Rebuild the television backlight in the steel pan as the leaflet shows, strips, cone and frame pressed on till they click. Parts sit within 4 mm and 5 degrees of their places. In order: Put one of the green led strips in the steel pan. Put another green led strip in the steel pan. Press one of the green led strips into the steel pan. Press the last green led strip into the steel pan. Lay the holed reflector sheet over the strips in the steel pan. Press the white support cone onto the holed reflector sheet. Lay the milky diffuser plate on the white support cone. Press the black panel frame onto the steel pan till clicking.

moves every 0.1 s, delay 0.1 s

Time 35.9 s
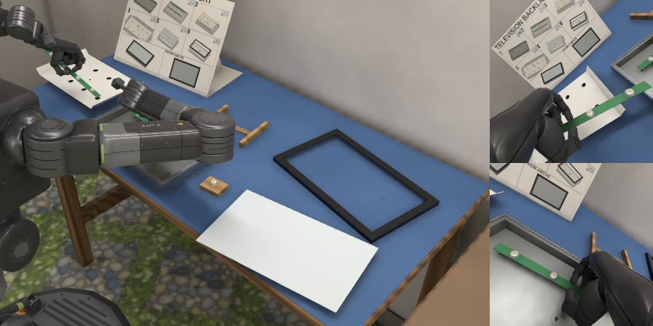C539 R443738580491599511569498573001t518534606i518558608m506544566r490542559l479541553e483681497 L370715625500600500431500428002t518466606i519442608m506456566r490459559l479459554e274670605

hold
R499499499
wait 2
R500501499
R500502499500500501500
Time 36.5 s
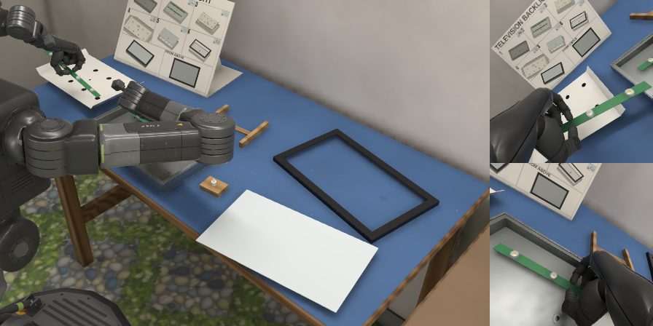C539 R443739580491599511569498573001t518534606i518558608m506544566r490542559l479541553e483681497 L370715625500600500431500428002t518466606i519442608m506456566r490459559l479459554e274670605

R500503499
R500503499
R500503500
hold
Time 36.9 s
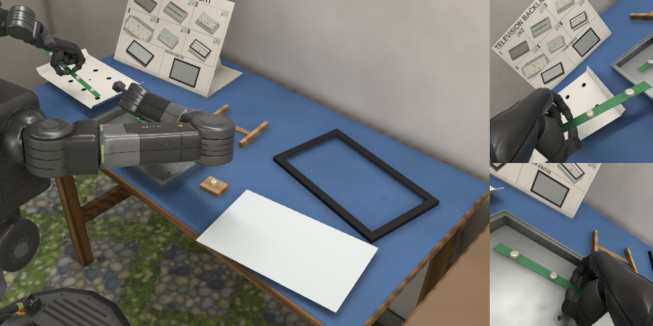C539 R443741580490599511569499573001t518534606i518558608m506544566r490542559l479541553e483682497 L370715625500600500431500428002t518466606i519442608m506456566r490459559l479459554e274670605

R500500499
R499500498
Lt500497499i500504498
R500500499
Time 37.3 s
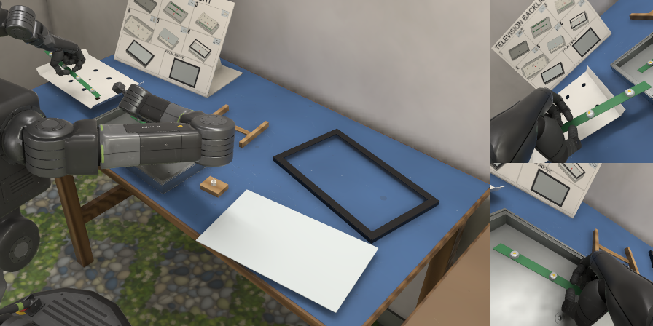C539 R443741580490599511569499573001t518534606i518558608m506544566r490542559l479541553e483682497 L370715625500600500431500428002t518466606i518442608m506456566r490459559l479459554e274670605

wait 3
Rt500501500i500499500
Rt500500501i500499500
Rt500499500i500501500
Rt500498500i500502500
Rt500497501i500503500
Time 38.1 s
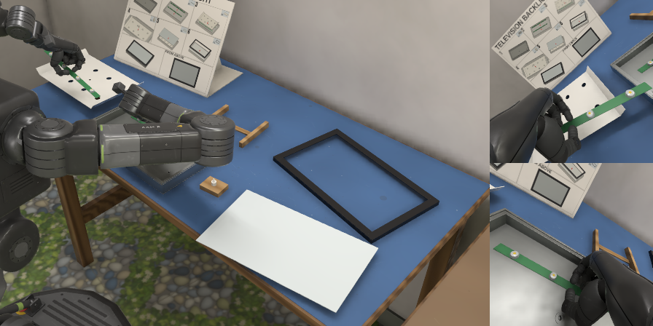C539 R443741580490599511569499573002t518534606i518558608m506544566r490542559l479541553e483682497 L370715625500600500431500428002t518466607i518443608m506456566r490459559l479459554e274670605

R500500499t500496500i499504500
Rt500495500i499504500
Rt500495500
hold
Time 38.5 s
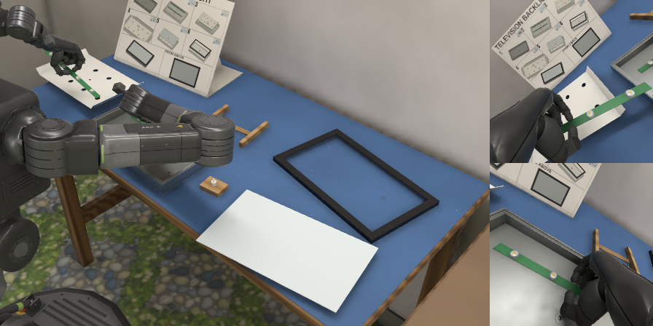C539 R443741580490599511569499573009t518529605i518562607m506544566r490542559l479541553e483682497 L370715625500600500431500428002t518466607i518443608m506456566r490459559l479459554e274670605

Rt500497501
R500499500499500498500t500498501
R500497500497500496500t500500501i500502500m500500508r500498507l500498506
R500495500495500494500i500499500
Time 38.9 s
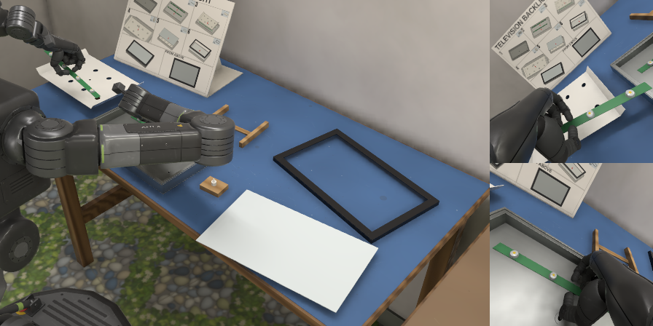C539 R443741580492599509569499573011t518527606i518563608m506543568r490541560l479540554e482682499 L370715625500600500431500428002t518466607i518443608m506456566r490459559l479459554e274670605

R499494501493500492500t499503499i500498499m500500504r500499503l500499503
R499495501494500493500m500500497r500501498l500501498
Rt500502500i500501500m500500501r500500501l500500501
R500498498499500499500r500500502
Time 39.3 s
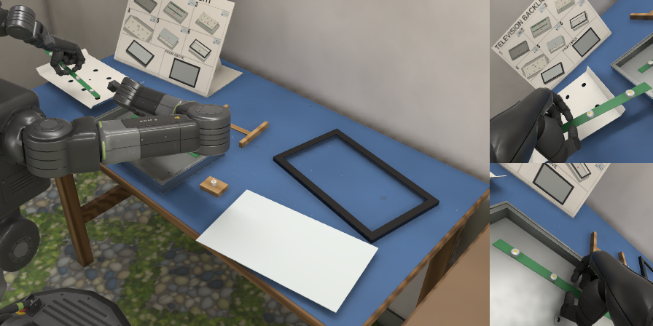C539 R443740580501600502569498573007t517530605i518562607m506543571r490540563l478540557e481680504 L370715625500600500431500428002t518466607i518443608m506456566r490459559l479459554e274670605

R500499498t500500501m500500502r500500502
Rt500505501i500496501m500501501r500500501l501500501
Rt500505500
Ri500495500
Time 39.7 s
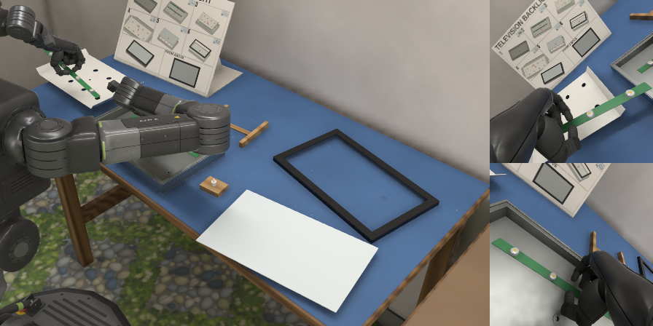C539 R443740580501600501568498573004t518533607i518561608m506544574r490540566l479539560e481680504 L370715625500600500431500428002t518466607i518443608m506456566r490459559l479459554e274670605

Ri501494500m500500501
Rt500501500i501495500
Rt500501500i501495500
Rt500502500i501495499
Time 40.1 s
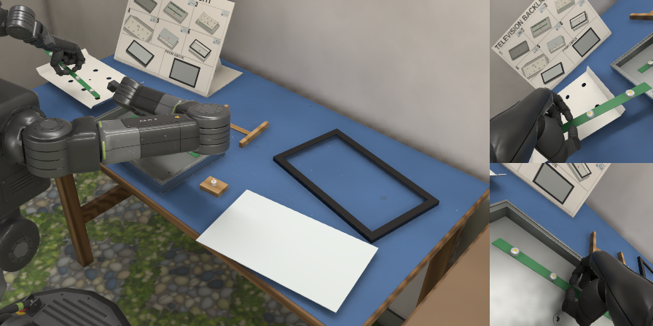C539 R443740580501600501568498573000t518536606i519555608m506543574r490540566l479539560e481680504 L370715625500600500431500428002t518466607i518443608m506456566r490459559l479459554e274670605

Rt500503500
Rt500503500
Rt500504500
R500501499t500504500
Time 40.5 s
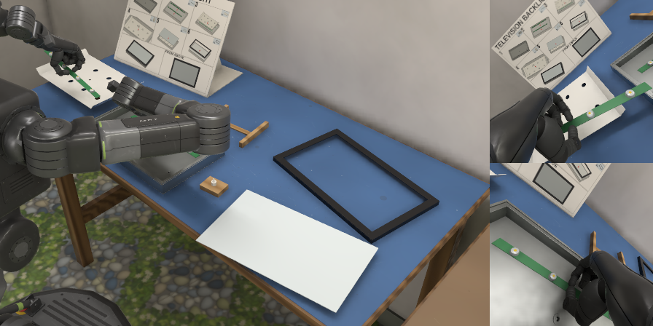C539 R443740580501600501568498573000t518538607i520552608m506544574r490540566l479539560e481680504 L370715625500600500431500428002t518466607i518443608m506456566r490459559l479459554e274670605

R500504499t500505500
R500506499t500501498i500498499m500500499l500500499
R500508499t500501499i500497499m500500497r500501498l500500498
R500511499t500502498i500496498r500500497l500500497
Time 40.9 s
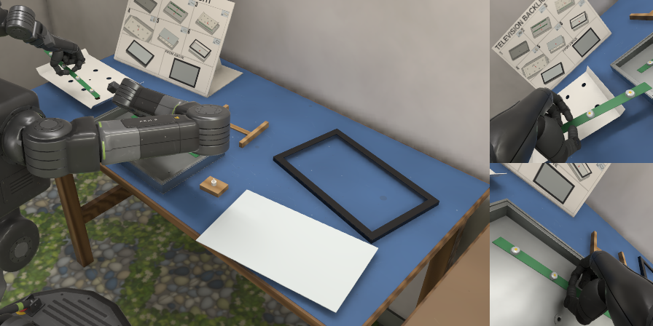C539 R443741580501600502568498573000t517540606i520552607m506544573r490540566l479539559e480681504 L370715625500600500431500428002t518466607i518443608m506456566r490459559l479459554e274670605

R500513498t501503499m500500497
R500514498m500500497r500500497l501500497
R499514498m500500497r500500497
R500514498
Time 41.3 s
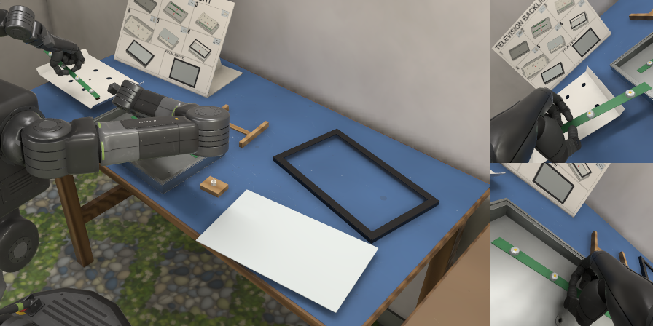C539 R443741580501600503569497573000t517540604i520551605m507544570r490540562l479539556e480681504 L370715624500600500431500428002t518466607i518443608m506456566r490459559l479459554e274670605

Ri500498501m500500497r500501498l500501498
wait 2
R499509498 L506500496
R499504498t501503501r500501499 L512501489499500500500
R499499498t501501501i500500501m500500501r500500501l500500501 L521502478499499499500
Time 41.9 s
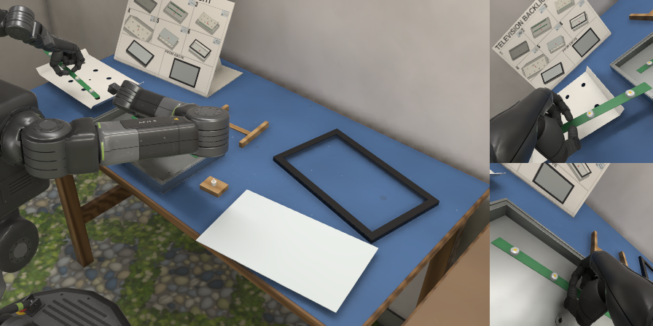C539 R443741580501600503569497573000t517540604i520551605m507544567r490541560l479540554e480681504 L371715623500600500431500428002t518466607i518443608m506456566r490459559l479459554e276671606

R500493498t500497502i499505502m500500502r500499504l500499504 L528502468498499499500
R500487498t501495501i499508501m500498505l500499503 L533502461498499499500
R500479498t500495501i499507501m500500507r500500504 L536502458498499498500e545501512
R503468497r500500502l500500502 L536503457498499498500e549501510
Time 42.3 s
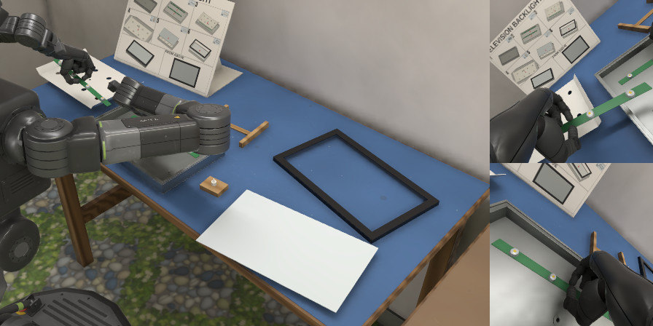C539 R443739580501600501568498573000t517538606i519555607m507543569r490540563l478539557e481680504 L382717612501600498432499427002t518466607i518443608m506456566r490459559l479459554e286672610

R508460494500499500500m500500502r500500502 L536503458498499498500e552502507
R521462485500498500500m499500501r500500502 L537504457498499499500e554504505
R533470477500497500500l501500501 L537503457498499499500e557505500
R542482471499496501500 L537504457498499498500e557506496
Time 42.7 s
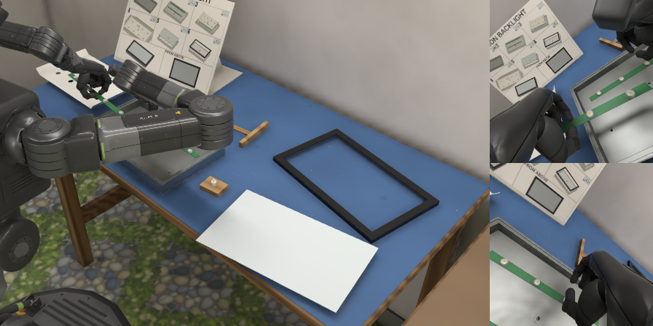C539 R449723576501600502567498574001t517534607i518559608m506543574r490540566l478539559e485671493 L399719593504600495433499426002t518466607i518443608m506456566r490459559l479459554e313673613

R545491469499495501500 L536503458498499498500e554505493
R546495469500495500500l500500501 L536504458498499498500e555506488
R546494469500495500500 L536504459498498498500e554506484
R545495469500496500500 L532512463498499498500e546511483
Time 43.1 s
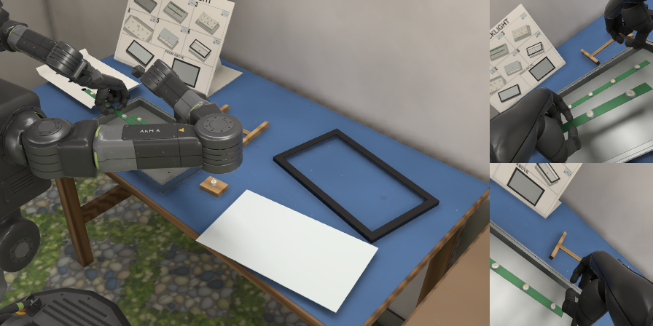C539 R469720564500600501562499579002t517534607i518559608m506543574r490540566l479539559e487669469 L415720575506599492434498425002t518466607i518443608m506456566r490459559l479459554e336675609

R545495469500496500500 L526521468498499499500e538516483
R545495469499496500500 L517531479e524520486
R545495470499495500500 L509536489e511522491
R543495471500496500500 L502532496500500499500e503519495
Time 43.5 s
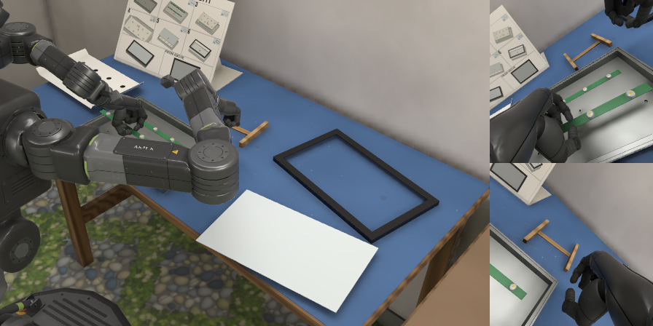C539 R488718551500600500557500582002t517534607i518559608m506543574r490540566l479539560e484669450 L426731564507599490435497424002t518466607i518443608m506456566r490459559l479459554e347683603

R538496474500496500500 L499522498e500513498
R529496480500497500500 L499510500500500499500
R518497487
R508498493
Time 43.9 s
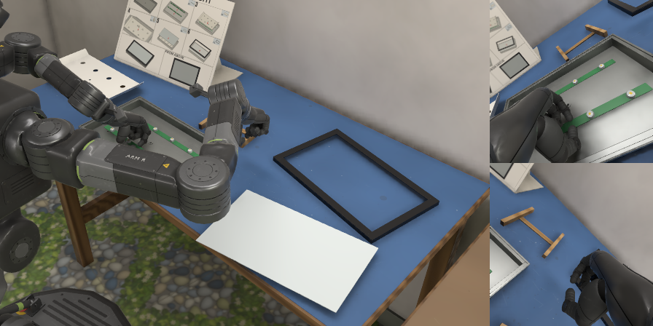C539 R503717541499600500553500585002t517534607i518559608m506543574r490540566l479539560e481669442 L426739563508599490435497424002t518466607i518443608m506456566r490459559l479459554e347686603

L498499500
R499499499
hold
R499499500
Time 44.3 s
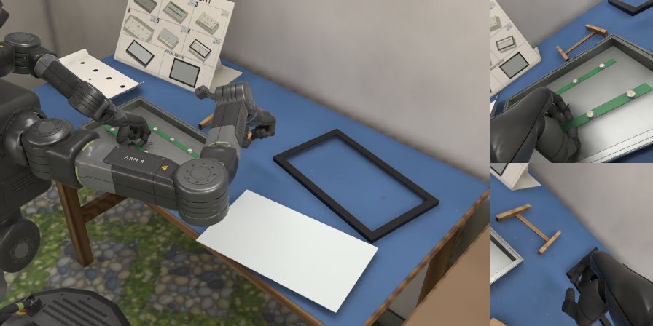C539 R505717540499600500553500585002t517534607i518559608m506543574r490540566l479539560e481669441 L426739563508599490435497424002t518466607i518443608m506456566r490459559l479459554e347687603

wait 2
R498498501 L498499500
R497498501
Lt501496498i500502499
hold
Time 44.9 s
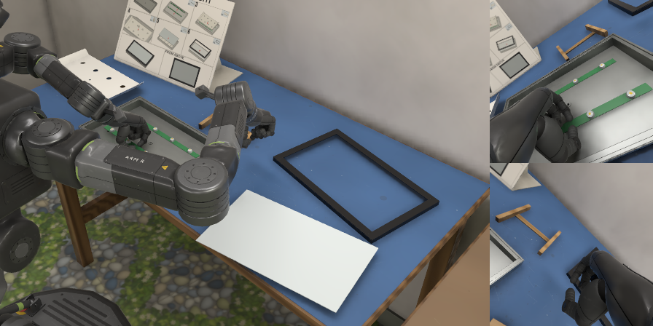C539 R504717541499600500553500585002t517534607i518559608m506543574r490540566l479539560e481669442 L426739563508599490435497424002t518466607i518443608m506456566r490459559l479459554e347687603

hold
L499499500499500499500
L498500500499500498500
L498502500
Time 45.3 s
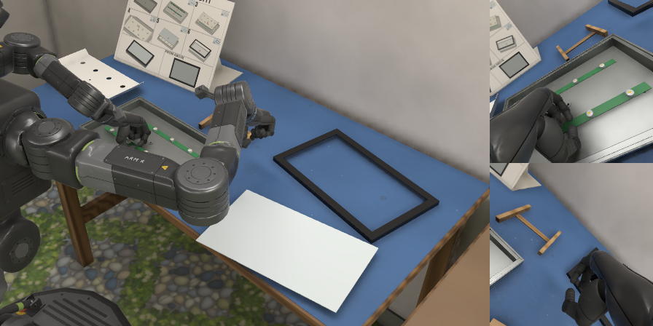C539 R504717541499600500553500585002t517534607i518559608m506543574r490540566l479539560e481669442 L426739563509599489435498424001t518466607i518443608m506456566r490459559l479459554e346687603

L498503500
L499503501
hold
L499501500
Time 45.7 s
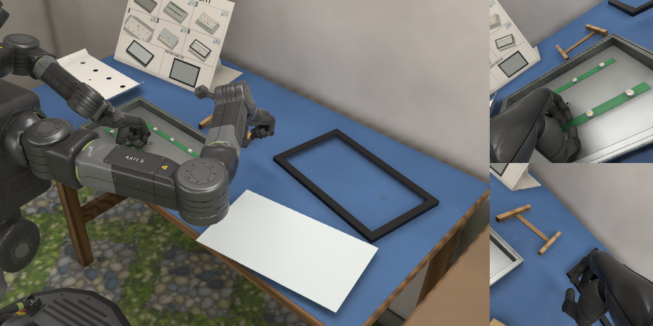C539 R504717541499600500553500585002t517534607i518559608m506543574r490540566l479539560e481669442 L426740563510599489435498424001t518466606i518443608m506456566r490459559l479459554e346688603

L499502500
R499499500500499500500
L499502500499500500500
hold
hold
